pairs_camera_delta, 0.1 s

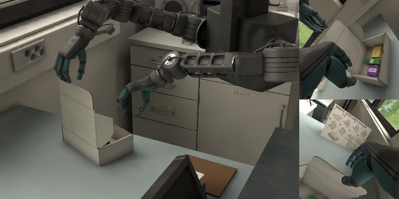R -251 -73 1442, -5 91 40, -69 26 -68, 31, tips 15 24 125, 21 69 125, 4 70 125, -12 70 121. L -61 38 1486, -25 92 29, 96 26 -2, 31, tips 15 -24 124, 21 -70 125, 4 -70 125, -12 -70 122. Base. Camera 859, -1 -90 -43

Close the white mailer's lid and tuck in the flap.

R: position x=+0 y=+0 z=+0 rotation rx=-0.1 ry=+0.1 rz=+0.0 grip=+1 thumb thumb_x=+0 thumb_y=+0 thumb_z=+0 index index_x=+0 index_y=+0 index_z=+0 middle middle_x=+0 middle_y=+0 middle_z=+0 ring ring_x=+0 ring_y=+0 ring_z=+1 | L: position x=-2 y=+12 z=+11 rotation rx=-7.0 ry=+12.5 rz=+4.2 grip=-1 thumb thumb_x=+0 thumb_y=+0 thumb_z=+0 index index_x=+0 index_y=+0 index_z=+0 middle middle_x=+0 middle_y=+0 middle_z=+0 ring ring_x=+0 ring_y=+0 ring_z=+0 | base forward=+0 left=+0 turn_left=+0.0
